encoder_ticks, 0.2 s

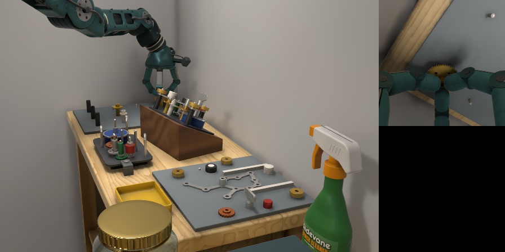R joints 1 52 35 -23 -54 -142, 690 -47 39, 0 0 -100, -86 52 0, 6, tips 0 -11 136, 10 6 137, -10 6 137. Torso joints 666. Base. Camera -384 -744 379, 83 46 -32, 49 -87 1
2061,2641,2445,1783,1439,435,6,0,-11,136,10,6,137,-10,6,137,666,0,0,2048

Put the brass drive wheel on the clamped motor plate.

2061,2639,2442,1782,1444,437,0,0,-5,132,1,0,130,-1,1,130,681,0,0,2048
